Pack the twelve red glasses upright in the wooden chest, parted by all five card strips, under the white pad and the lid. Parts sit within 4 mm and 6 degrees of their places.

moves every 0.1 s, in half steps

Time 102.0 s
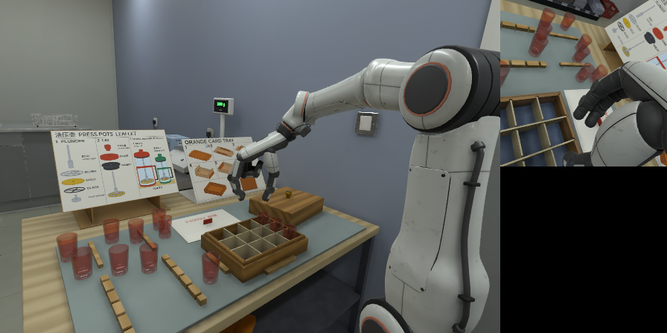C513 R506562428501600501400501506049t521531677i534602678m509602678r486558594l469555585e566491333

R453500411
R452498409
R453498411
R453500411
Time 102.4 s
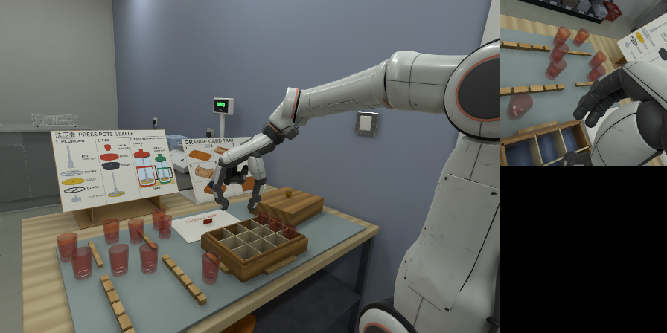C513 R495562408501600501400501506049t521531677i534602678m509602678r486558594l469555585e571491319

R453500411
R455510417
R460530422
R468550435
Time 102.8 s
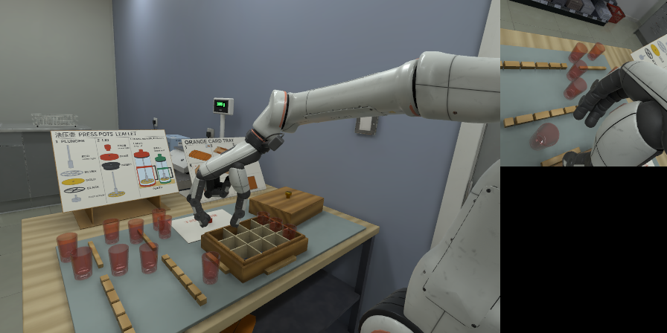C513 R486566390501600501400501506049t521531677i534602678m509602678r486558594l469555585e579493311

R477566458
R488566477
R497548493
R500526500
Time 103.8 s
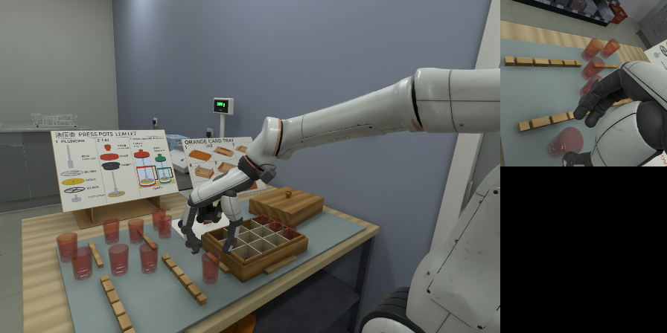C513 R483579386500600500400500506049t521531677i534602678m509602678r486558594l469555585e581494311

hold
R501500502
R501500502
hold
hold
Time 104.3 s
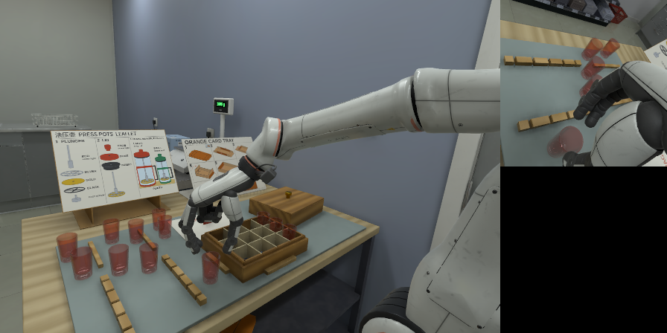C513 R483579386500600500400500506049t521531677i534602678m509602678r486558594l469555585e581494311

R502508499
R502518499
R501524502
R501526502t500504500i500497500m500497500
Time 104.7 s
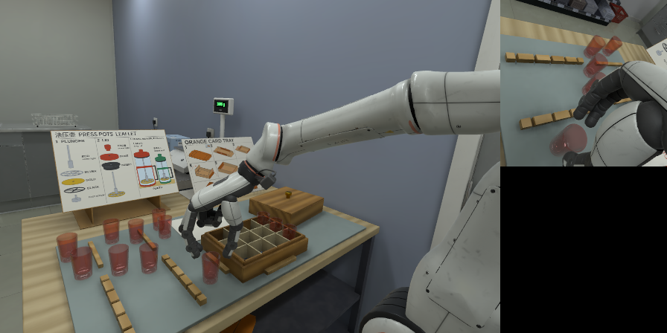C513 R483583386500600500400500506049t521531677i534602678m509602678r486558594l469555585e580493312

R500524500t500506500i500495500m500495500
R502520499t500506500i500495500m500495500
R502510499t500505500i500495500m500495500
Rt500505500i500495500m500495500
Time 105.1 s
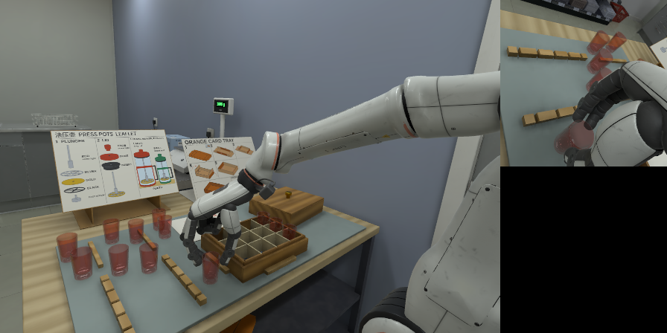C513 R483587386500600500400500506038t522537677i534596678m509596678r486558594l469555585e579493313

R501500502t500501500i500499500m500499500
Rt500506498i499498499m500498499r500500499l501500499
R501498502t501511497i499496499m500496498r500500496l501501496
R503486501t501513497i499494499m500494498
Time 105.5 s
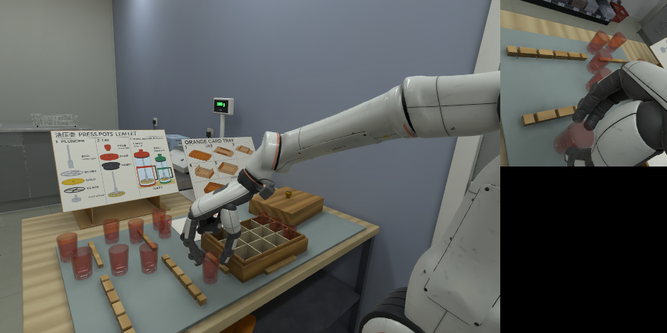C513 R483587386500600500400500506035t522539677i534595678m509595678r486558591l470556582e579493313

R503470501r499500496l501501496
R506448504t500513497i499493498m499493498r499500496l501501496
R513432510r500500496
R527428521r500501496l500501497
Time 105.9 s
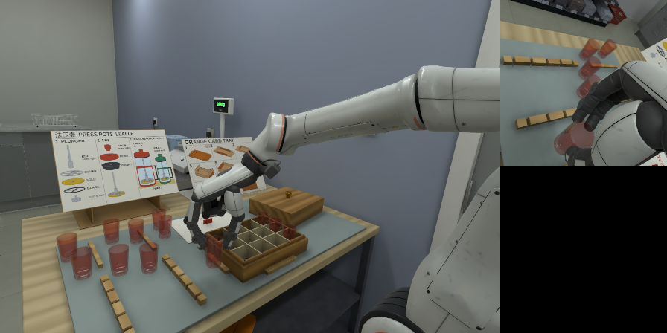C513 R485575387500600501400500506035t521539677i534594678m508595678r486557586l470557577e581494310

R541438535m500494498r500501496l500501497
R559456546
R572472556r500501496l500501497
R579486562
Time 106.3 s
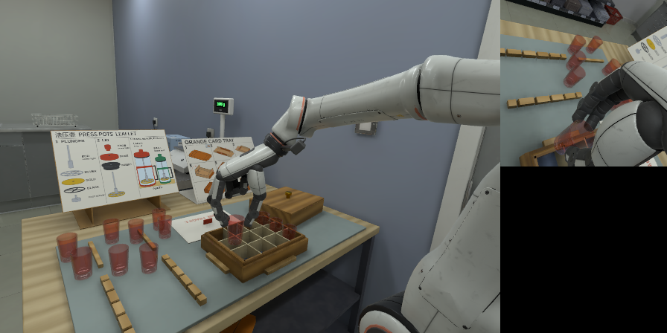C513 R499566398499600501400499506035t521539677i534594678m509595678r486559581l469559574e577494308

R582496563
R582502563r499502499l500501499
R582502563
R577502558
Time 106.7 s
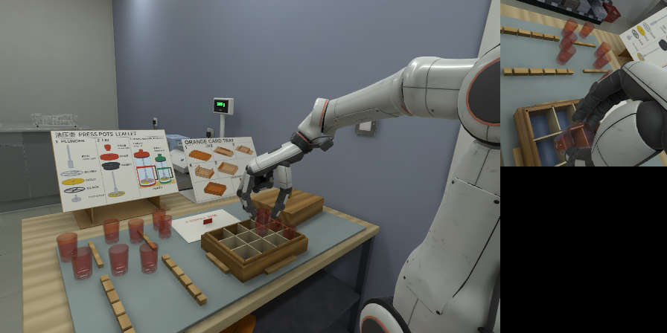C513 R516566411499600501400499506035t521539677i534594678m509595678r486560580l469560572e570492313

R568500551
R549504538
R530506524499500498500
R514504512
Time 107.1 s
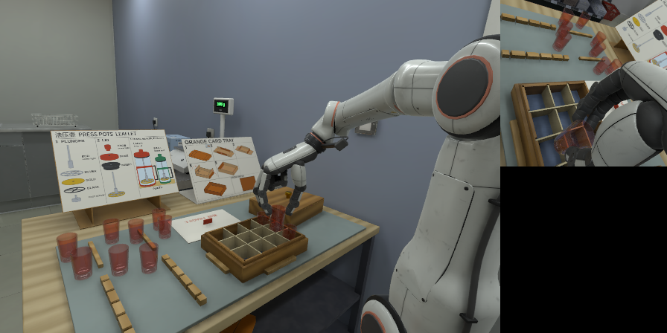C513 R525567419499600500400499506035t521539677i534594678m509595678r486560580l469560572e568491319

hold
hold
hold
hold
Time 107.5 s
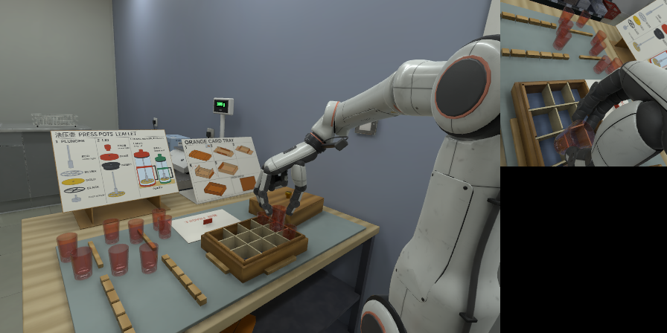C513 R525567419500600500400500506035t521539677i534594678m509595678r486560580l469560572e568491320

R502510499
R502522499
R499538498
R500548500
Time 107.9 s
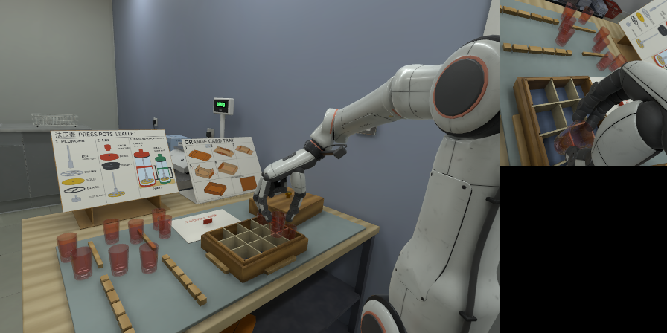C513 R525573419500600500400500506035t521539677i534594678m509595678r486560580l469560572e568491321

R500552500
R502548499
R501538497
R499526498
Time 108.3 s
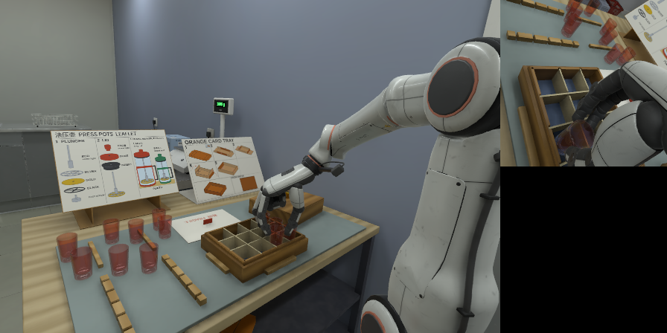C513 R526583419500600500400500506035t521539677i534594678m509595678r486560580l469560572e567491323

R500516500
R502512499
hold
R500500500
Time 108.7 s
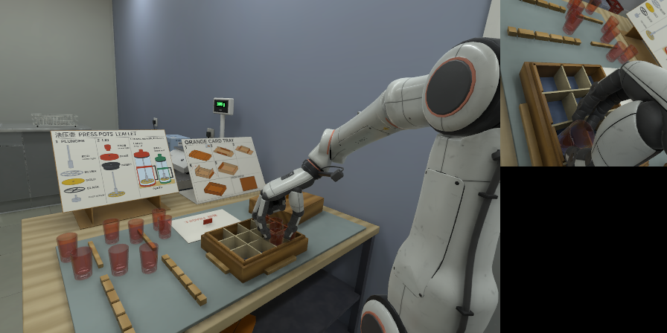C513 R526585419500600500400500506035t521539677i534594678m509595678r486560580l469560572e567491324

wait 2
R500498500t501509498i499496499m500495498r500501499
Rt500503500i500499500m500498500r500500499
Rt500499500i500501500m500501500r500499500
Rt500499500i500501500r500500501
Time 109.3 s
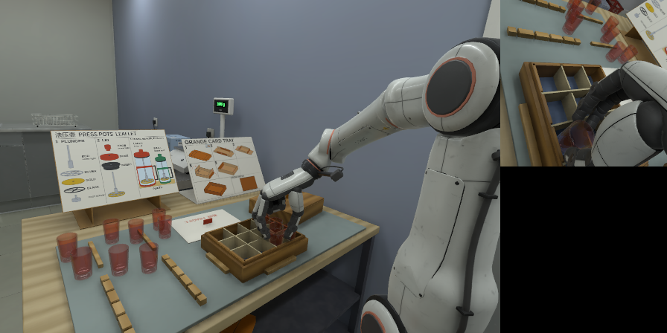C513 R525585419500600500400500506037t521537677i534595678m509595678r486560580l469560572e567491324

Rt500499500i500502500m500502500
Rt500498500i500502500m500503500
Rt500494500i500505500m500506500r500499502l500499502
Rt500495500m500504500
